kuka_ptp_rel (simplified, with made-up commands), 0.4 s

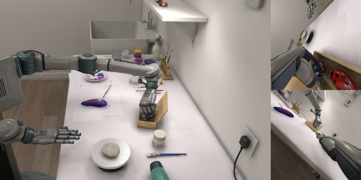R joints 94 42 66 132 4 42 -112, 419 82 17, 24 31 -92, 55 74 39, 26, tips 55 104 74, 26 140 93, 4 149 97, -18 141 93, -40 120 81. L joints 84 52 98 29 -20 -105 -86, 620 477 45, 33 2 -94, -5 100 0, 28, tips 12 -12 122, 15 -78 123, 7 -32 70, -8 -28 64, -17 -31 56. Torso joints 656. Camera 1067 -363 776, -46 72 -52, 82 57 6

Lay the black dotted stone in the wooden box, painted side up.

R: PTP_REL {A1 0.01, A2 0.01, A3 0.00, A4 0.07, A5 -0.05, A6 0.07, A7 0.00}
R: GRIP(26.0)
L: PTP_REL {A1 -2.49, A2 -0.71, A3 -0.44, A4 -1.19, A5 0.46, A6 2.24, A7 -3.17}
L: GRIP(13.7)
